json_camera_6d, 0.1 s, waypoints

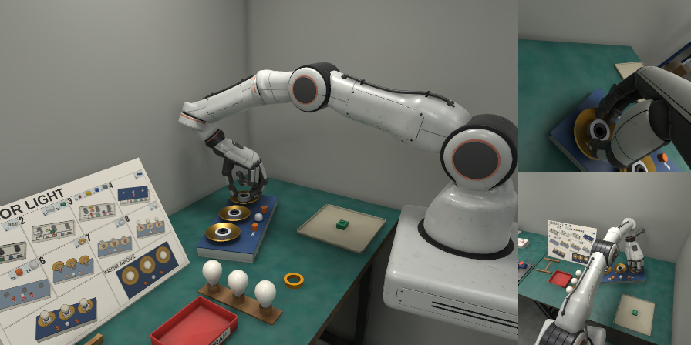R -49 62 1254, 2 92 38, 100 -3 2, 36, tips 21 37 177, 34 94 178, 8 94 178, -14 57 94, -31 55 85. Base. Camera 594, -1 -93 -37
{"arm": {"position": [-0.049, 0.062, 1.254], "rotation": [-0.031, -0.379, 0.925, 0.999, -0.029, 0.021], "gripper": 0.036, "thumb": [0.021, 0.037, 0.177], "index": [0.034, 0.094, 0.178], "middle": [0.008, 0.094, 0.178], "ring": [-0.014, 0.057, 0.094], "little": [-0.031, 0.055, 0.085]}, "base": [0.000, 0.000, 0.000]}

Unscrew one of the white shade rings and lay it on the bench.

{"arm": {"position": [-0.048, 0.065, 1.256], "rotation": [0.049, -0.376, 0.926, 0.999, 0.006, -0.050], "gripper": 0.033, "thumb": [0.022, 0.038, 0.176], "index": [0.033, 0.090, 0.178], "middle": [0.009, 0.092, 0.178], "ring": [-0.014, 0.057, 0.093], "little": [-0.030, 0.056, 0.084]}, "base": [0.000, 0.000, 0.000]}
